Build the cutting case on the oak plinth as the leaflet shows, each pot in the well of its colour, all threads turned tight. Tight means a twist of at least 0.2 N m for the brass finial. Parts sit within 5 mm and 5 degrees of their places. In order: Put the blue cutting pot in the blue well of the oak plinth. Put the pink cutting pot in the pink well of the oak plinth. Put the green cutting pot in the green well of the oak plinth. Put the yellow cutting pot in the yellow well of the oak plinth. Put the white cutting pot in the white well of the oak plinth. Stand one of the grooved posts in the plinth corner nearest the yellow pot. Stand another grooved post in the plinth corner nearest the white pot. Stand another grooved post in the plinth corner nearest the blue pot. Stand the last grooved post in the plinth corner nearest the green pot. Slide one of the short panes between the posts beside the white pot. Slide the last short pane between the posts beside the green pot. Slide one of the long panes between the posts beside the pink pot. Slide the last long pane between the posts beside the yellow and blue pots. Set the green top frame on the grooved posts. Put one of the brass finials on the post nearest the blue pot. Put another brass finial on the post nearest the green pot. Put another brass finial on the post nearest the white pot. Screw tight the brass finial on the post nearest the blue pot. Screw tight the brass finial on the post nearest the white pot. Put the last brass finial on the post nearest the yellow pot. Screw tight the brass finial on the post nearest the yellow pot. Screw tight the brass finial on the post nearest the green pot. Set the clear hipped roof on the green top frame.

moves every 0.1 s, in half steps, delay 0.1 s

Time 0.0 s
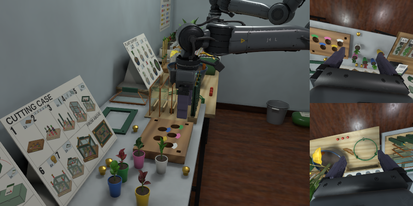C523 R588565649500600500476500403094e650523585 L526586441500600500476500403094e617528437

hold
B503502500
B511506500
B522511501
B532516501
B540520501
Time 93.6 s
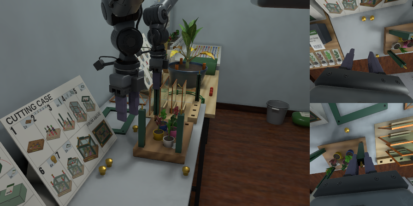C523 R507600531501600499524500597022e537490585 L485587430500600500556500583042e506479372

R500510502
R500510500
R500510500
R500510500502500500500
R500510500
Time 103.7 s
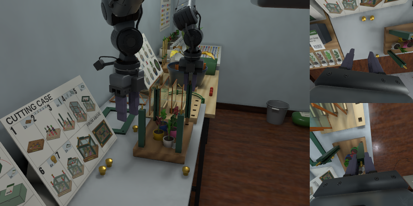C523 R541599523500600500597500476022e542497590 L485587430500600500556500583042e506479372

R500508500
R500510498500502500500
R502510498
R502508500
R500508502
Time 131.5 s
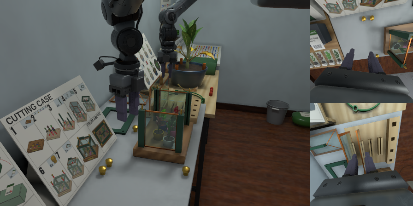C523 R520607590500600500597500476024e572488615 L485587430500600500556500583042e506479372

R488542460e463526474
R494536483e478516483
R498520498
hold
R500500500
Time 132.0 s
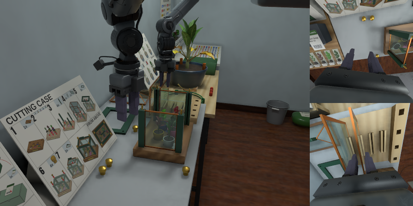C523 R518615583500600500597500476024e564494609 L485587430500600500556500583042e506478372

R500500500502500502476
hold
R500500500500500500500
hold
hold
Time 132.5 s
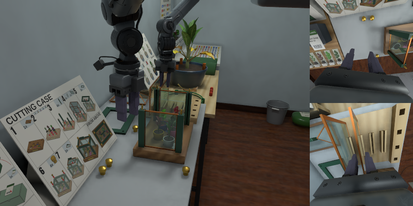C523 R518615583499600500597501476024e564494610 L485587430500600500556500583042e506479372

hold
hold
R500500500
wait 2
R500480500
R500456500
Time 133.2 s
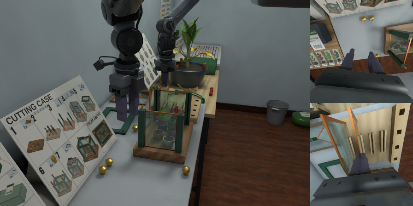C523 R518615583500600500597500476004e564494610 L485587430500600500556500583042e506479372

R500430502
R500412500
R498398500
R500394500e522450517
R500392500e522448515
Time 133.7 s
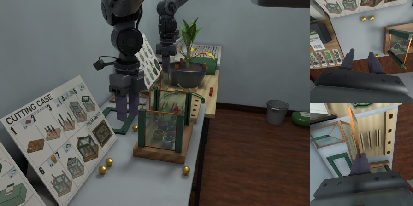C523 R518592583499600500597501476004e570484615 L485587430500600500556500583042e506479372

R501394496e519454511
R505398481e515458508
R508406459e504464503
R512432433e481464493
R515458409498500498500e458466482
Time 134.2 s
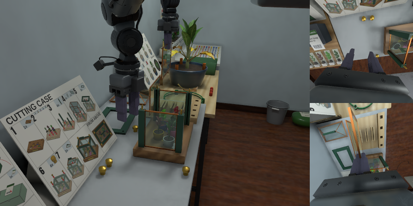C523 R520565576499600500597501476004e575472618 L485588430500600500556500583042e506479372

R517480397e443474473
R522494394498500500500e437480464
R520500392e430482457
R522500394498500500500e428492453
R520498394e425496444
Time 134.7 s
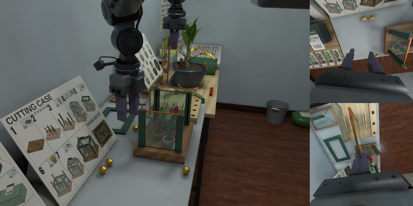C523 R525561548499600500597501476004e559465609 L485587430500600500556500583042e506479372

R520500394
R520500392498500500500
R520500392e426492412
R520500394e430478403
R520498396498498500500e440488402
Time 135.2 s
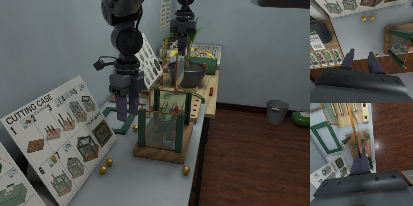C523 R531561518499600499597501475004e538464589 L485588430500600500556500583042e506479372

R519502400e450504404
R517510410498500500500e460518413
R510520443e476518442
R505526479e490518474
R498524498
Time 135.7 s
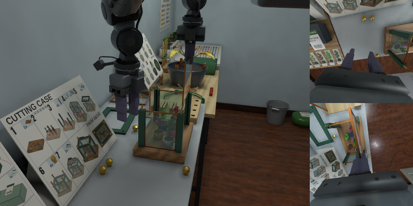C523 R535564496499600497597500476004e525465564 L485587430500600500556500583042e506479372

R500518500
R500508500
R500502500
hold
hold
hold
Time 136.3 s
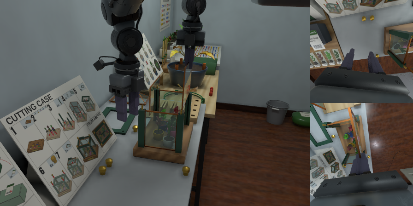C523 R535568496499600497597500476004e524468563 L485587430500600500556500583042e506478372

R500502500
R500508500
R500510498
R498510500
R500506502
R499502504
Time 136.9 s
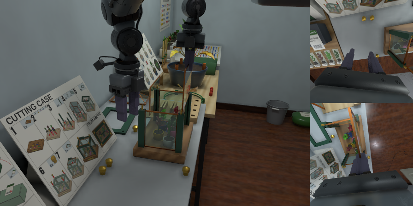C523 R535570496499600497597500476004e524470563 L485587430500600500556500583042e506478372

R499504504
R500506502
R500506500
R500506498
R500504498
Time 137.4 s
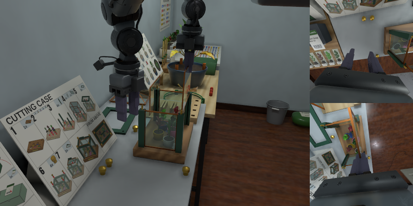C523 R535571496499600497597500476004e524471564 L485587430500600500556500583042e506478372

R500502500
hold
hold
R500514498502500500500
R499532496504500499500
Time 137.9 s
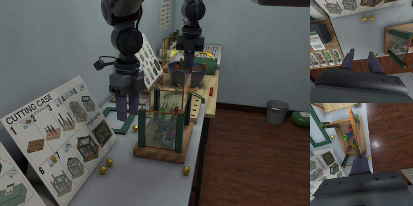C523 R535573496499600498597500476004e524472563 L485587430500600500556500583042e506478372

R499548494
R499558496502500500500
R500568500
R500572500e502546486
R500572500e502542484
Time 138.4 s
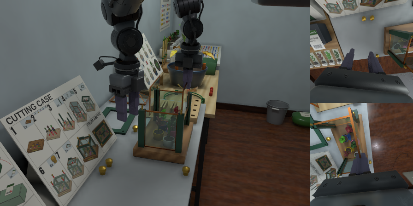C523 R534589495500600500597500476004e524482559 L485587430500600500556500583042e506478372

R500570500
R498560500
R500550500
R500534500
R500520500
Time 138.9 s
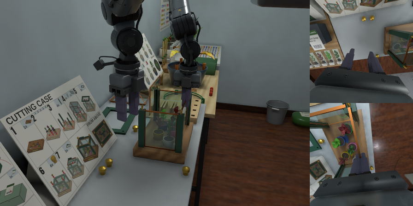C523 R535606495500600500597500476004e525494556 L485587430500600500556500583042e506479372

R500508500
R500502500
hold
hold
R500502500500500500521
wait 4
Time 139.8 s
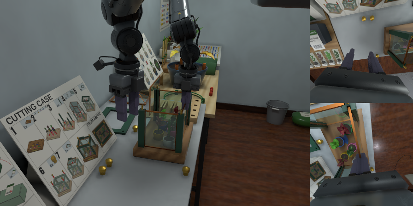C523 R534608495500600500597500476004e526496555 L485587430500600500556500583042e506479372

hold
hold
hold
R500488502
R500468502
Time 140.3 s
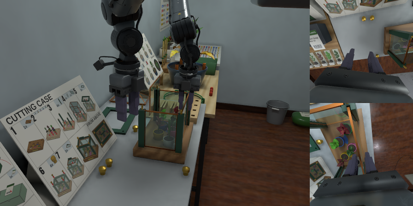C523 R534608495500600500597500476025e526496555 L485587430500600500556500583042e506479372

R497442504
R496420514e493442523
R490428541e500436542
R483464576
R477490600
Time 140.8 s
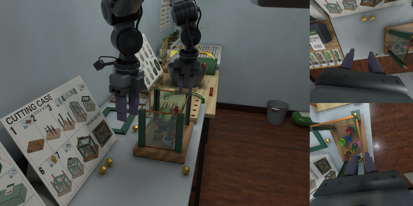C523 R533592499499600500597501476025e525484562 L484587430500600500556500583042e506479372

R474500605
R474502605e544476587
R474500605e549478580
R474500605e562498586
R474500605
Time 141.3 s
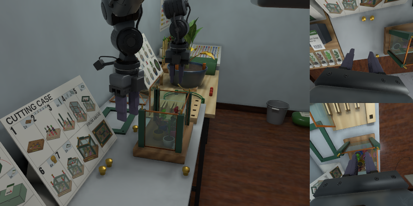C523 R526591528500600500597500476025e536477587 L484587430500600500556500583042e506479372

R476500606e566500571
R474500605e568506563
R476502606e561500552
R474500605e558506543
R472500605e553506536
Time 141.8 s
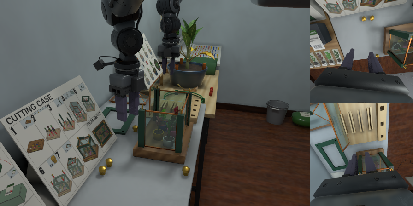C523 R519591558500600500597500476025e554478606 L485587430500600500556500583042e506479372

R474500605e541496526
R475500603
R474500605
R478516594
R481544574
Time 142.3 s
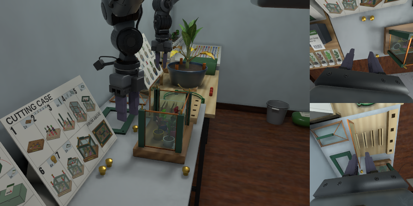C523 R512591587500600500597500476025e565477613 L485587430500600500556500583042e506479372

R489560545e489538490
R495556518e493540491
R500540502
R500518498
hold
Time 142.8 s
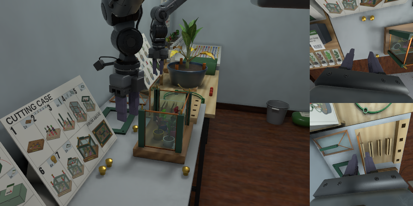C523 R509604598500600500597500476025e564486611 L485588430500600500556500583042e506479372

hold
hold
R496506483
R491514466
R488530448
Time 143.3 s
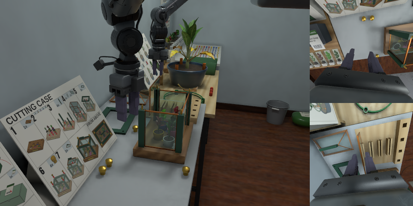C523 R509605597500600500597500476025e563486611 L485587430500600500556500583042e506479372

R486540443
R490542458
R494536483
R498520498
R500506500
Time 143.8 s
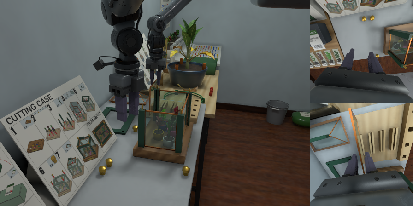C523 R506615586500600500597500476025e557493605 L485587430500600500556500583042e506479372

hold
R500500500500500500476
hold
hold
hold
hold
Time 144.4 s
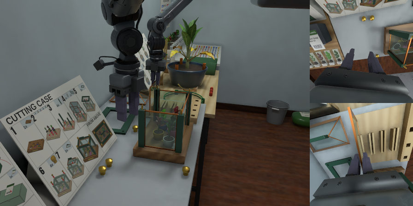C523 R506615586500600500597500476007e556494604 L485587430500600500556500583042e506479372

hold
hold
hold
R500482498
R500460498
R498434502e510456518
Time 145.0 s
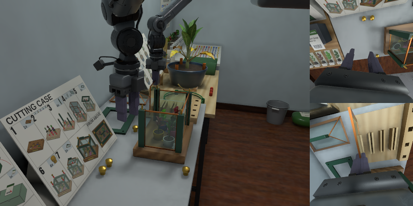C523 R506613585500600500597500476004e557493605 L485587430500600500556500583042e506479372

R500416502
R498404502
R500400500
R500396500
R500396498e520446515
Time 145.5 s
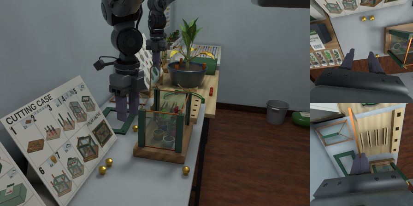C523 R506588586499600500597501476004e562480611 L485587430500600500556500583042e506479372

R498400488
R496406471
R496424445
R494446420498500500500
R492472404e452476469
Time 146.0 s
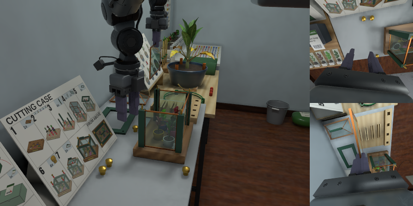C523 R506563577500600500597501476004e565468613 L485587430500600500556500583042e506478372

R493490398e441472459
R493496398e440484455
R493498396498500500500e441498451
R493500396e441504447
R493500398e443506445
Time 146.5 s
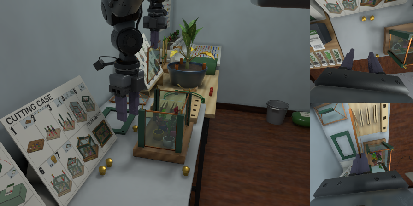C523 R504561548500600499597500475004e549464602 L485587430500600500556500583042e506479372

R493498396e444502439
R493498398498500500500e447498434
R493498396e448486426
R493500398498500502500e453486422
R492506404e460500427
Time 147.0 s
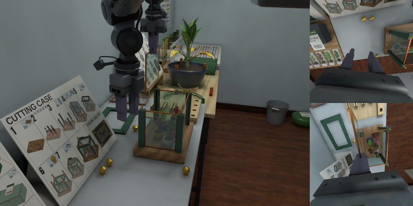C523 R502561519500600498597500476004e534463583 L485587430500600500556500583042e506479372

R494514418e467516434
R495520449498498500500e480516457
R499524482
R500522500
R500516500
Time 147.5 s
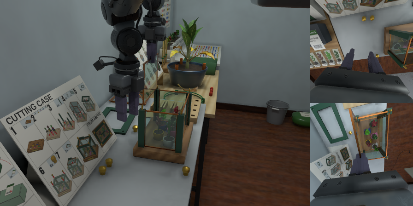C523 R501566504499600497597500476004e526466568 L485587430500600500556500583042e506479372

R500508500
hold
hold
hold
R500500500
R498504500500502500500
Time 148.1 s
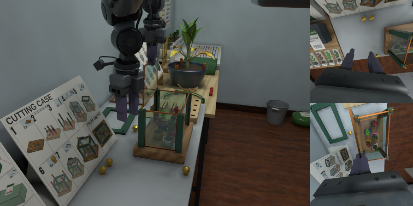C523 R501568504499600497597500476004e526468568 L485587430500600500556500583042e506479372

R498508498
R498510498
R500510500
R502506502
R501504504
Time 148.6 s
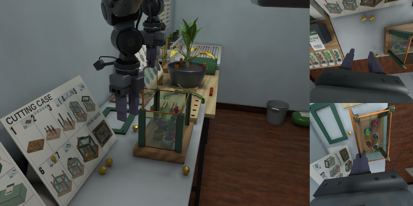C523 R501570504499600497597500475004e526469568 L485587430500600500556500583042e506479372

R499504504
R500506502
R500508500
R500508498
hold
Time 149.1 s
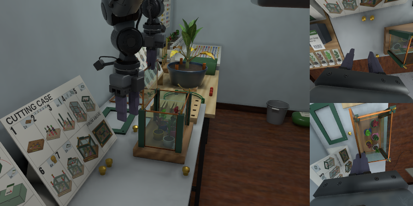C523 R501572505499600497597500475004e526470568 L485587430500600500556500583042e506479372

hold
hold
R498514498502500500500
R499532496504500499500
R499548496504500499500
R498560498
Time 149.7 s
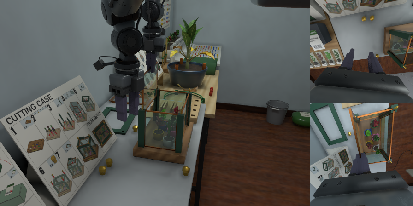C523 R500576504500600499597500475004e525473566 L485587430500600500556500583042e506479372

R500568498502500500500
R500572498e499540482
R500574500e499538480
R500570502
R500562502
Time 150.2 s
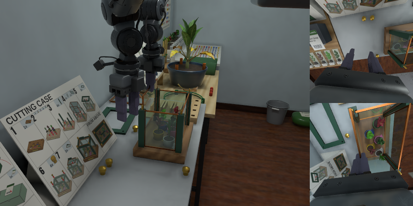C523 R500595504500600500597500476004e524484560 L485587430500600500556500583042e506479372

R500550500
R500534500
R500518500
R500514500
hold
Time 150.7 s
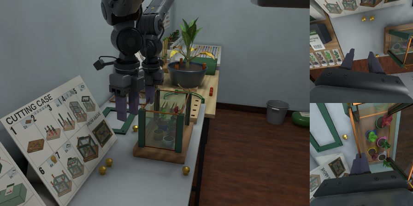C523 R500606504501600500597500476004e525492557 L484587430500600500556500583042e506479372

hold
R500500498500500500500
hold
hold
hold
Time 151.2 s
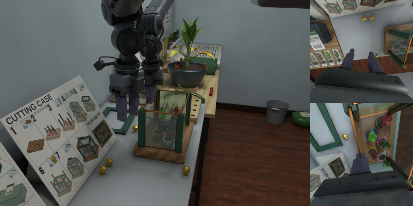C523 R500606504501600500597499476004e525492557 L485587430500600500556500583042e506479372

hold
hold
hold
hold
R500500500500500500521
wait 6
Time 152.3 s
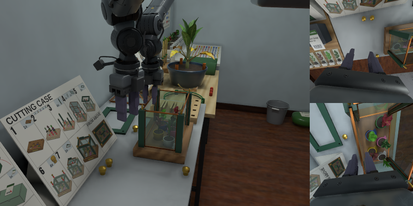C523 R500606504501600500597499476025e525492557 L485587430500600500556500583042e506479372

R500496500
R502488500500500502500
R502464502
R502438502
R498434500
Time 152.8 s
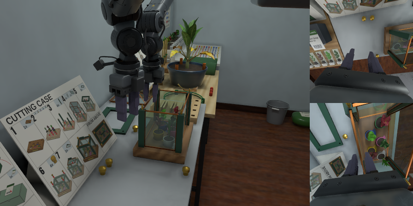C523 R500602504500600500597500476025e525490559 L485587430500600500556500583042e506479372

R498452500
R500474500
R502490500
hold
hold
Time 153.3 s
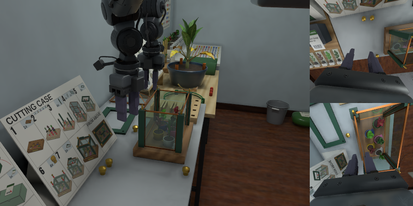C523 R500591504500600500597500476025e525483562 L485587430500600500556500583042e506479372

hold
B502496503
B507484509
B514470516
B519459522
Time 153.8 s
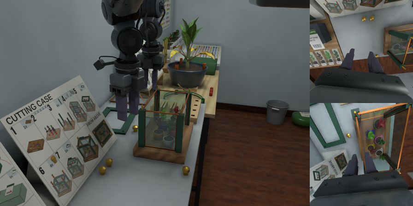C523 R499591506500600500597500478025e523483564 L485587432500600500554500584042e507479374

B521453525
B521454525
R500500500 B518461521
B513473515
B506488507
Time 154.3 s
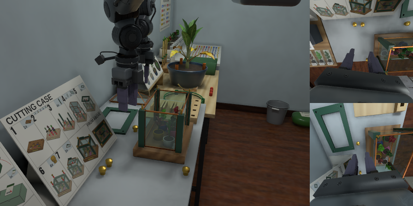C523 R491591524500600500599500486025e510483582 L483587449500600500547500588042e511479391

hold
hold
hold
R499500502
hold
